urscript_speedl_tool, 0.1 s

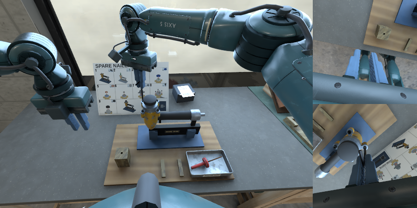R -57 277 412, 0 100 -1, -89 0 45, 4. L -218 304 242, 1 100 1, 100 -1 4, 19. Base. Head -3 42. Camera 592, 0 67 74, 100 0 0

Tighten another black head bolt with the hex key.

speedl(in_tool([0.000, 0.000, 0.000, 0.03, 0.02, -2.02]), a=5) # right
rq_move(254) # right
speedl(in_tool([0.000, 0.000, 0.000, 0.00, 0.00, 0.00]), a=5) # left
rq_move(210) # left
set_base([0.000, 0.000, 0.00])
set_head([0.00, 0.00])
